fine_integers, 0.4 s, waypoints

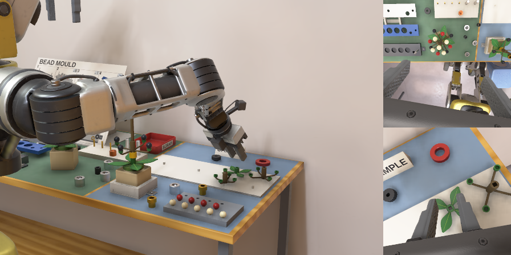R 685 -127 58, 61 -2 -79, -3 -100 0, 30. L 400 280 442, 0 0 -100, 0 -100 0, 110. Base. Camera -400 -930 527, 71 65 -28, 67 -74 0
68461,-12654,5828,29638,-417,10186,2959,39982,27980,44190,31416,-5,10,11000,0,0,0

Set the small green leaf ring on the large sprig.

68519,-12606,2443,29635,-433,10176,2959,39979,27976,44187,31417,-5,9,11000,7,14,2
